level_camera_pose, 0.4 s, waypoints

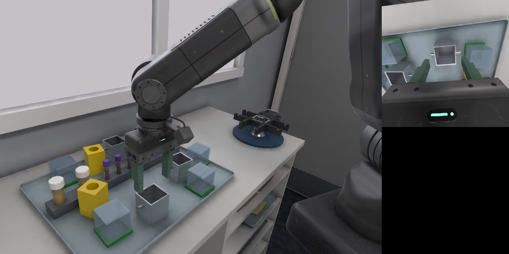R -55 334 439, 0 100 0, -66 0 -75, 68. Base. Camera 1264, 3 42 91, 100 -8 0
R486583360500600500434500425068 B500500500

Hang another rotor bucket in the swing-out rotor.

R486593360500600500434500425068
